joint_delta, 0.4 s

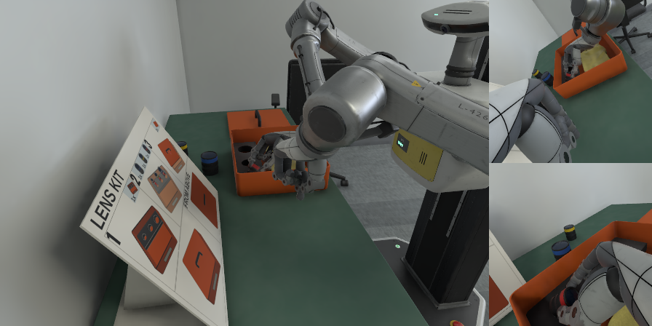R joints 123 29 -107 111 -118 82 9, 605 26 876, 64 39 -66, 52 -85 0, 13, tips 15 30 134, 17 73 135, 7 47 73, -11 43 65. L joints 75 85 -47 108 126 -76 -30, 561 305 973, 0 0 -100, -25 97 0, 0, tips 23 -48 87, 19 -51 134, 6 -47 81, -11 -44 72. Torso joints 498. Base. Camera 698 751 1300, -7 -87 -49, -99 10 -3

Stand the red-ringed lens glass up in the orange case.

R507507504501508500492487t501515496i501487497m500501495r500501496 Lt500500500i500500500m500500500r500501500 B500500500
